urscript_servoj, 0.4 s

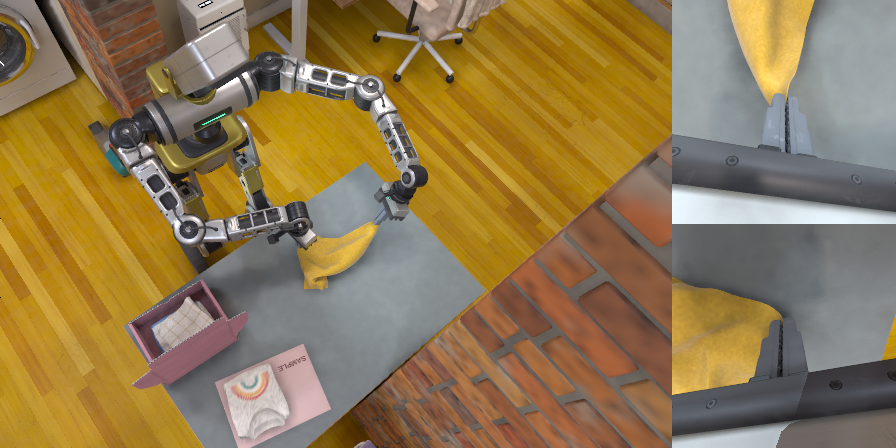R joints 71 1 -81 73 69 -89 -29, 455 68 30, 3 5 -100, -99 -16 -4, 2. L joints 90 48 -99 61 120 -78 76, 545 295 100, -2 -44 -90, -93 34 -15, 2. Torso joints 435. Base. Camera 964 -306 1546, -30 30 -90, 57 81 8
servoj([1.2416, 0.0146, -1.4224, 1.2744, 1.1975, -1.5480, -0.5063]) # right
rq_move(251) # right
servoj([1.5661, 0.8330, -1.7196, 1.0582, 2.1018, -1.3699, 1.3288]) # left
rq_move(251) # left
set_torso([0.435])
set_base([0.000, 0.000, 0.0000])

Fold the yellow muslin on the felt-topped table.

servoj([1.2512, 0.1341, -1.3060, 1.4422, 1.2519, -1.5570, -0.3696]) # right
rq_move(255) # right
servoj([1.6088, 0.8515, -1.7385, 1.0862, 2.1347, -1.4195, 1.4233]) # left
rq_move(255) # left
set_torso([0.438])
set_base([0.000, 0.000, 0.0003])
